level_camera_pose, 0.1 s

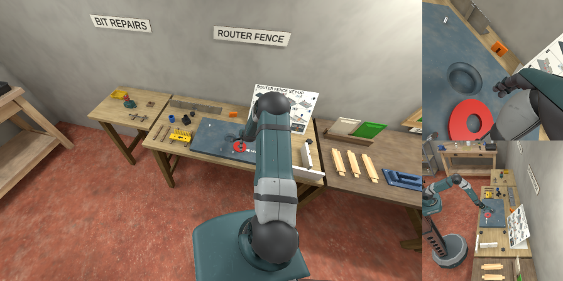R 193 845 663, 0 100 0, 10 0 99, 96, tips 15 -12 123, 21 106 124, 4 106 125. Base. Camera 925, 0 78 62, 100 0 0
R548711416500600500510500599096t500500500i500500500m500500500 B500500500

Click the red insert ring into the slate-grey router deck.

R548712416
